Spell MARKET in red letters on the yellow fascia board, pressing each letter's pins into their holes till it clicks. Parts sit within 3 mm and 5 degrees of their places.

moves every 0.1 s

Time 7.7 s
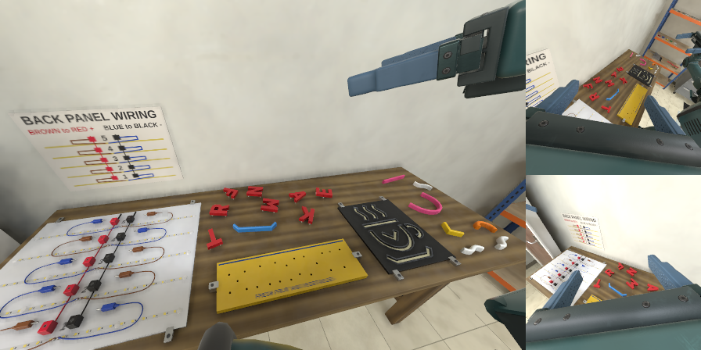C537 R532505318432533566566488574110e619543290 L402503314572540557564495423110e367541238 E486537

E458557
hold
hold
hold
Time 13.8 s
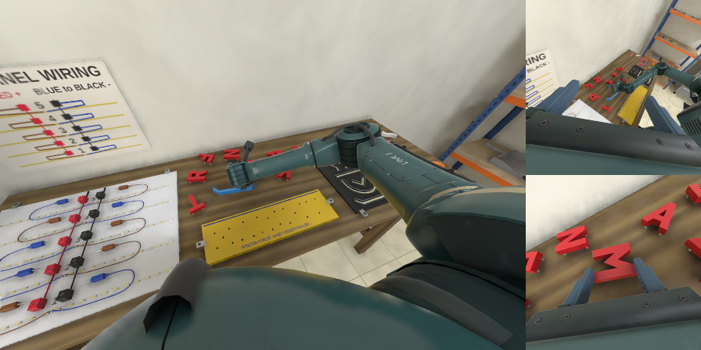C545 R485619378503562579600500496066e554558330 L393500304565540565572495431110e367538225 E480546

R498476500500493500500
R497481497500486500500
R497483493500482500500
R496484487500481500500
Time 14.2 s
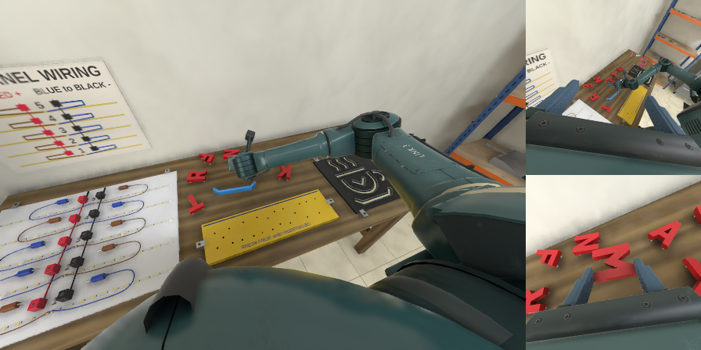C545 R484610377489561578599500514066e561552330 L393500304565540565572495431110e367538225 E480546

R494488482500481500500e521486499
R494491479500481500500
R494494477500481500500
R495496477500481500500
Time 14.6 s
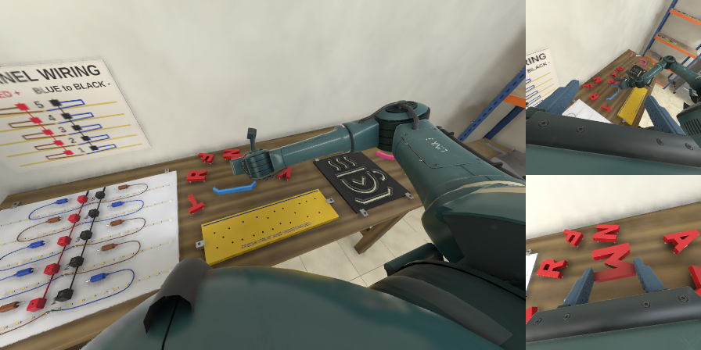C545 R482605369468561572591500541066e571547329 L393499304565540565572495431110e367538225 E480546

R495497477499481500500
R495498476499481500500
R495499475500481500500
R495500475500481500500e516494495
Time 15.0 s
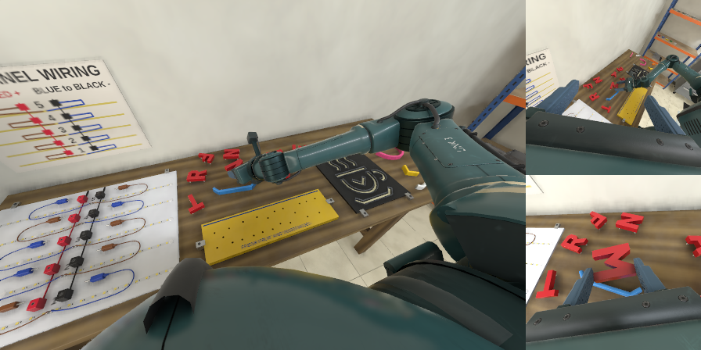C545 R480604358449562560576499565066e578546327 L393499304565540565572495431110e367538225 E480546

R495500475500480501500e513492495
R496500475499481501500
R496500475499481500500e512498495
R496500475500481500500e513504494
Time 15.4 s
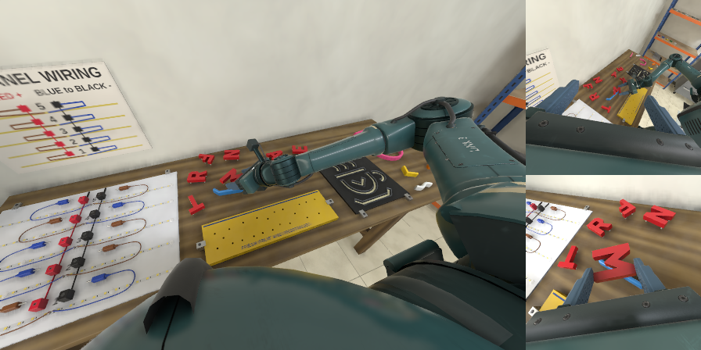C545 R478605348434562543555500584066e584544325 L393500304565540565572495431110e367539225 E480546

R496500474500481500500e512506494
R496500474500481500500e508501496
R497501474500480500500
R497501474500480500500e498484502
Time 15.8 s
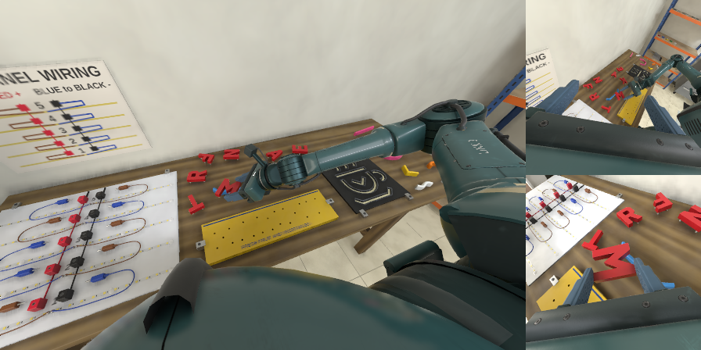C545 R476605337425562523529500596066e587544323 L393500304565540565572495431110e367538225 E480546

R497501474500480500500e495482504
R497502474500481500500e487474506
R498502475500481500500e478463508
R498502475500481500500
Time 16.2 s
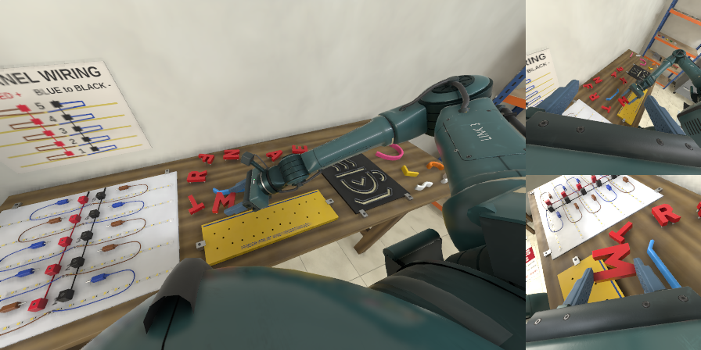C545 R475606325421561500500500600066e582533326 L393500304565540565572495431110e367539225 E480546

R499503476500481500500
R499503476500481499500
R500504477500483499500e468477503
R500505478500485500500e481494502
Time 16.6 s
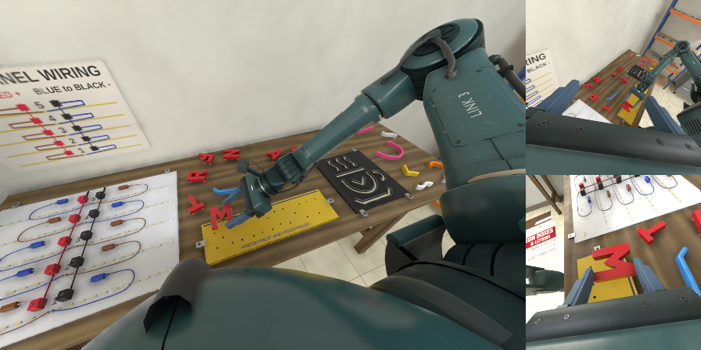C545 R474607315424562479473499596066e568519328 L393500304565540565572495431110e367538225 E480546

R500510481499491500500e494509503
R499513484
R499508491
hold
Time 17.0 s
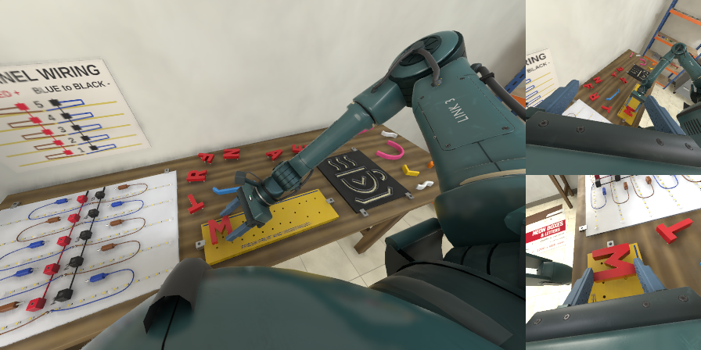C545 R474611308426562473466500594066e566523329 L393499304565540565572495431110e367538225 E480546

hold
hold
R500503499
R500507498
R500508499
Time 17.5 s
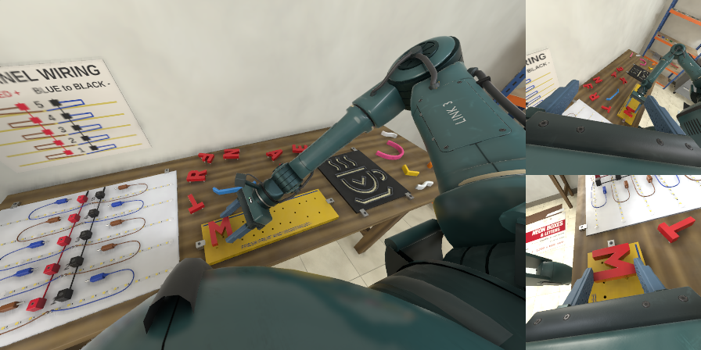C545 R474612308426562473466500594066e567524329 L393499304565540565572495431110e367538226 E480546

R500507500
R500506500
R500505500
R500504500
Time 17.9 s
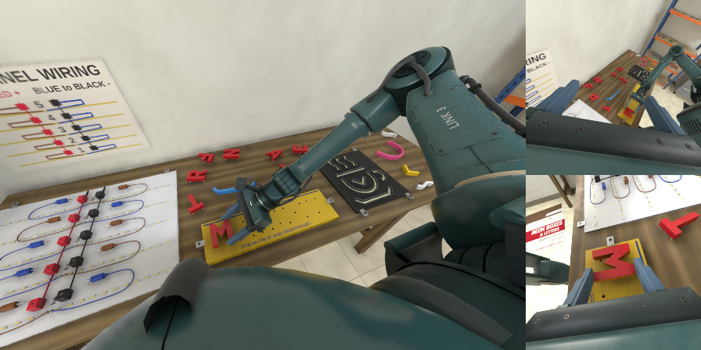C545 R474615308426562473466500594066e566527330 L393499304565540565572495431110e367538226 E480546

R500504500
R500506500
R500506500
hold
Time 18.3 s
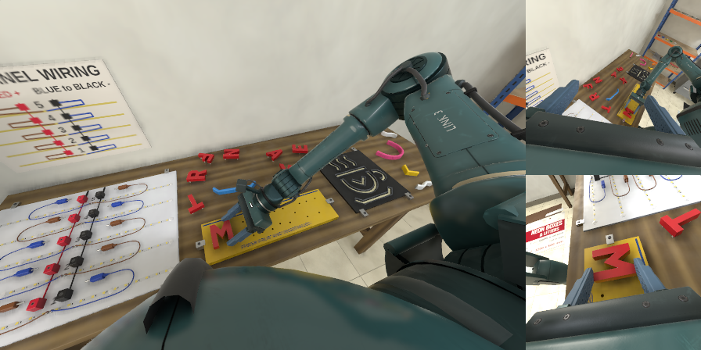C545 R474617308426562473466500594066e566529330 L393499304565540565572495431110e367538226 E480546

R499502500
R500500500501500500500
hold
hold
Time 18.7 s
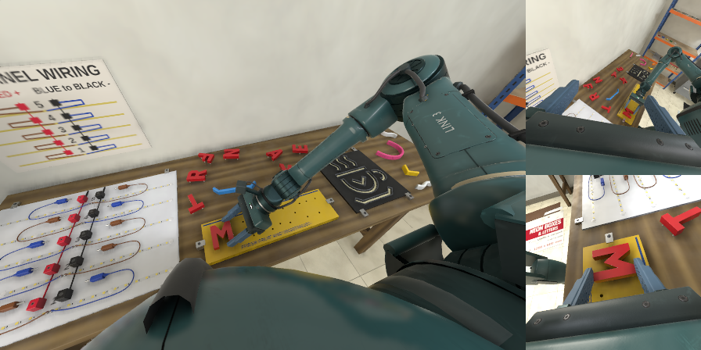C545 R474617308426562474466499594066e567530330 L393499304565540565572495431110e367538226 E480546

R499505500500500499500
R499511500501500497500
R498513500502500496500
R498516500502500495500
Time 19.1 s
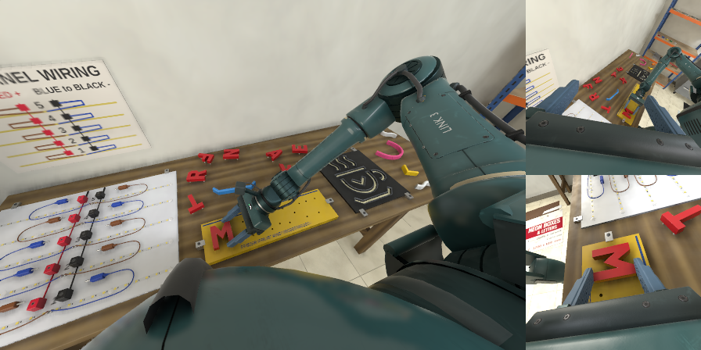C545 R473619308427563474466499594066e565530331 L393499304565540565572495431110e367538226 E480546

R497516500
hold
hold
hold
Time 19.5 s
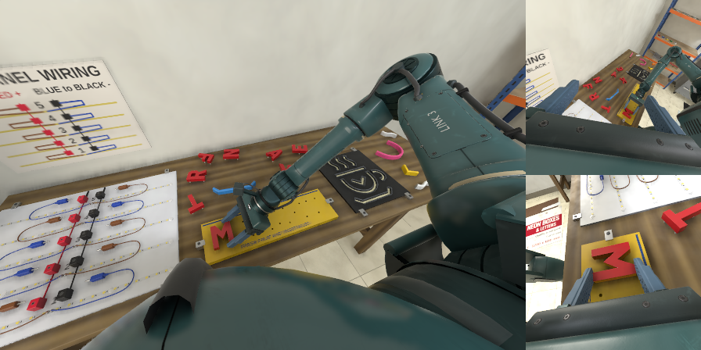C545 R473619308428565474465499594066e564529331 L393499304565540565572495431110e367538226 E480546

R499508500500500499500
R500502500500500500500
R500499500
R499497500
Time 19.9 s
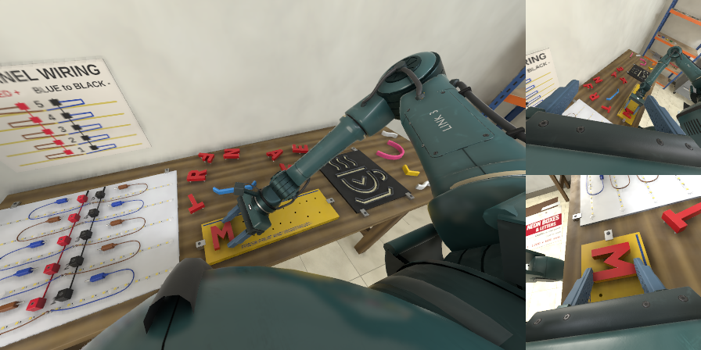C545 R474619308428565474466499594066e565529330 L393499304565540565572495431110e367538226 E480546

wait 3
R500498500
R500500500
hold
R500501500500500501511
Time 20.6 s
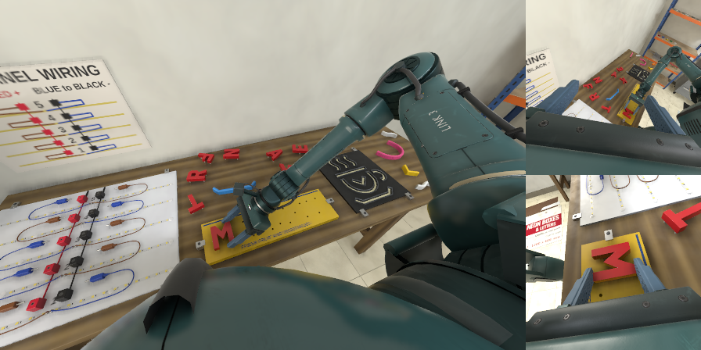C545 R474619308428565474465499594066e564529330 L393499304565540565572495431110e367538226 E480546

hold
R500501500
hold
hold
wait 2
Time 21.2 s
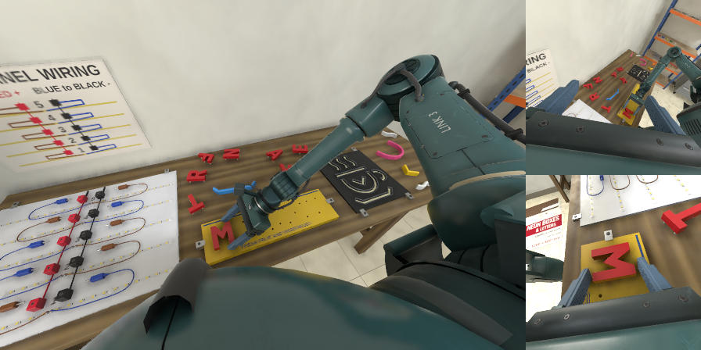C545 R474619308428564474465499594077e565530330 L393499304565540565572495431110e367538226 E480546

R500489500
R501478502500501500500
R503471508500506501500
R506471514499511502503
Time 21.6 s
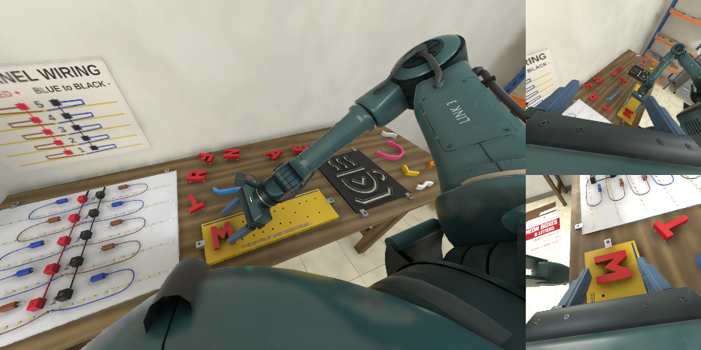C545 R475610310426564479471499596078e568523329 L393499304565540565572495431110e367538226 E480546

R511474524498514504500
R515480532498516505500
R518485538499517506500
R518489539500517507500
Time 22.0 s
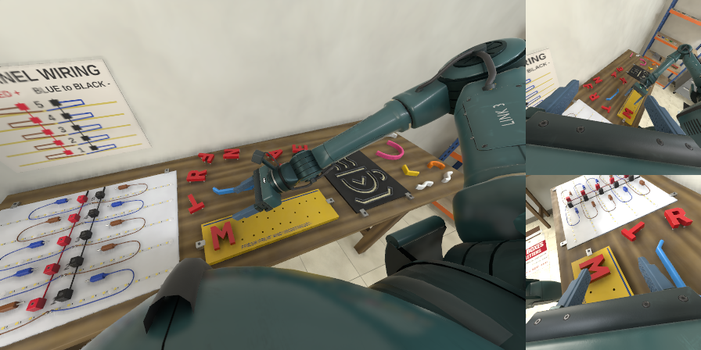C545 R481601324418557496495499600080e584523323 L393499304565540565572495431110e367538226 E480546

R519493539500517507500
R519495539500517506500
R520497541500518505500
R521499541501518504500
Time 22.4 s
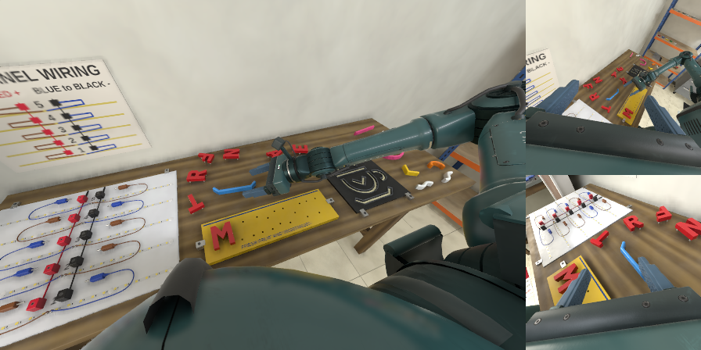C545 R490599341415550518520500598080e599534316 L393499304565540565572495431110e367538226 E480546

R522501542501518502500
R524503542500518500500
R524505542499519499500
R524506541499519498500
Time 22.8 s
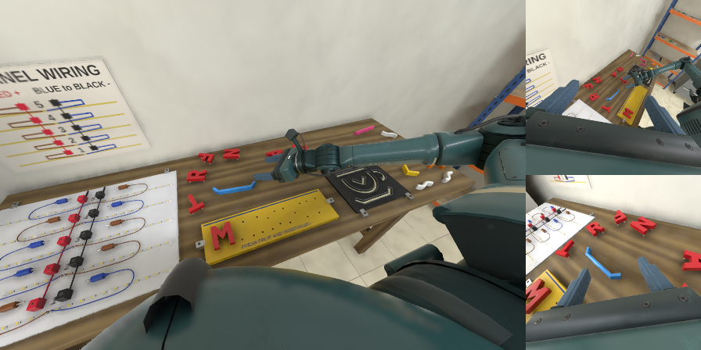C545 R500601359423550540546500589080e606545310 L393499304565540565572495431110e367538226 E480546

R524507540498518496500e501507498
R523508539497517496500e496502503
R522508538497517496500e494502505
R523510538497518495500
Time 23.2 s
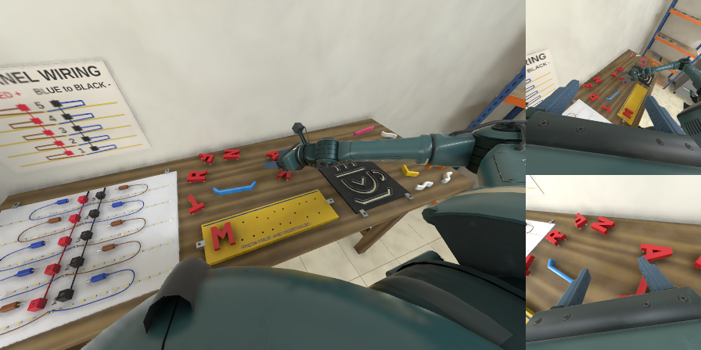C545 R510605376439557555567500574080e605548310 L393500304565540565572495431110e367538225 E480546

R523508537497517496500
R522507535496516497500
R518505529497514498500
R513503522499510498500
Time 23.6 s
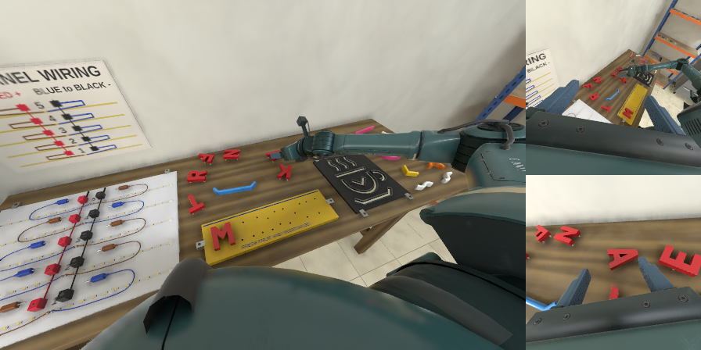C545 R519608389454562564582501558080e602549313 L393500304565540565572495431110e367538225 E480546

R507502511500505499500
R503501504
hold
hold
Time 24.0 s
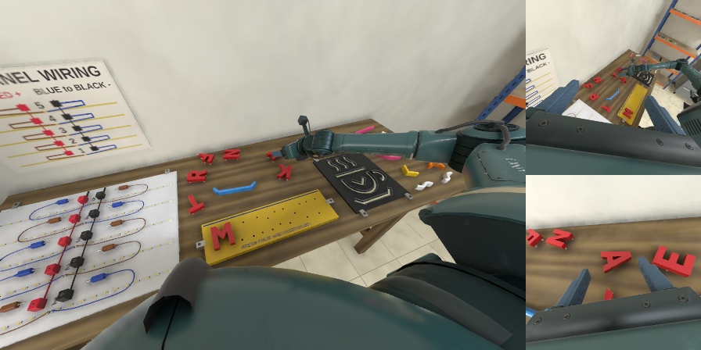C545 R520608391456562565583500555080e601550313 L393500304565540565572495431110e367538225 E480546

R495505509500499500500
R490512518500497500500e482501514
R488515521500497499500
R491514519501498499500
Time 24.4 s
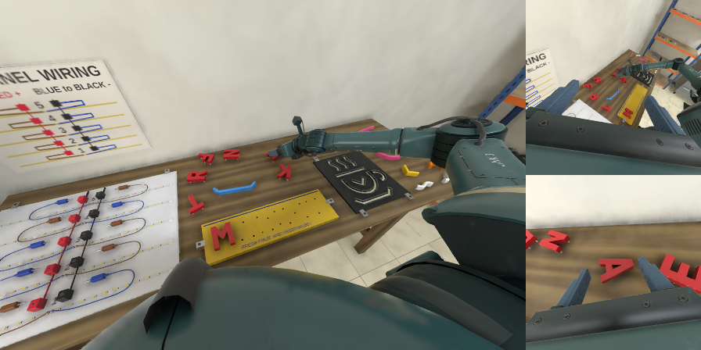C545 R516613398454562564581500558080e596550317 L393500304565540565572495431110e367538225 E480546

R494513512
R497514507500499500500
R499514503
R500513500
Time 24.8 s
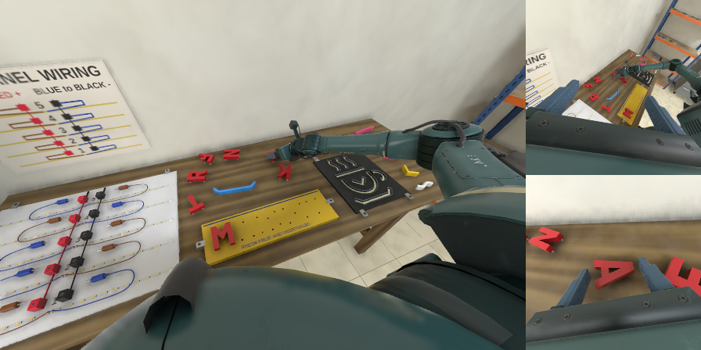C545 R515619401454562563581500559080e591553320 L393500304565540565572495431110e367538225 E480546

R500507500
R500503500
hold
hold
R500499500500500500460
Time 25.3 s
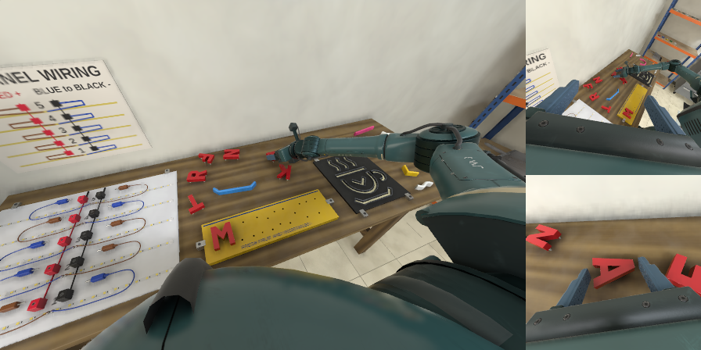C545 R515620401454562563581500559080e590555320 L393500304565540565572495431110e367538225 E480546

R500499500500500500460
R500500500500500500460
R500500500500500500460
R500500500500500500490
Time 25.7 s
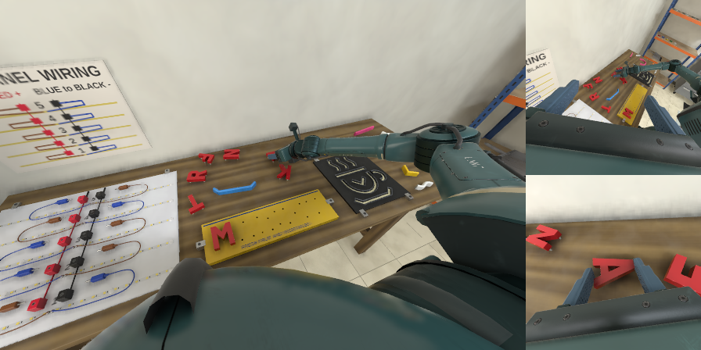C545 R515620401454562563581500559066e591554320 L393500304565540565572495431110e367538225 E480546

R500500500500500500490
R500500500500500500490
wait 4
R500489500
R500478499500498500500
R497470494500493500500e505471502
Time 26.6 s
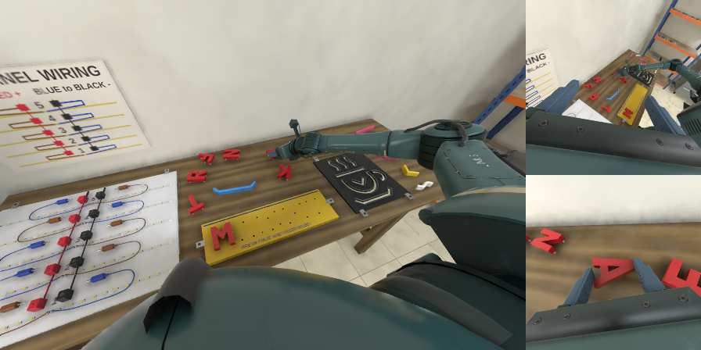C545 R515616401453562563580500560066e592552320 L393500304565540565572495431110e367538225 E480546

R494470486500487500500e506464501
R490475474500483500500
R487484462500482500500e512480493 Le500501500
R485491456500482500500e514491491
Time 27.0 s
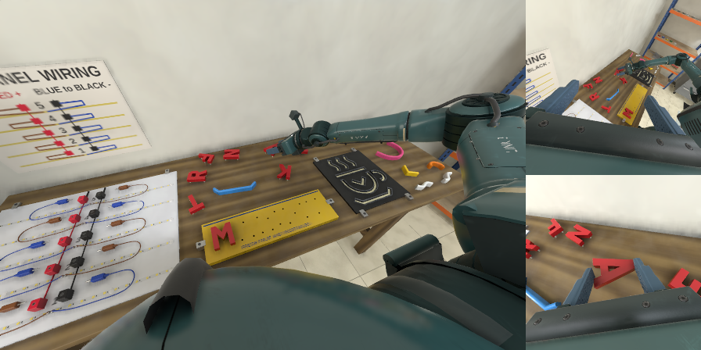C545 R511606390441562552565499576066e596540318 L393500304565540565572495431110e367539225 E480546

R484496454499481500500e513498492
R484498454499481500500
R484498454500481501500
R484499453500481501500
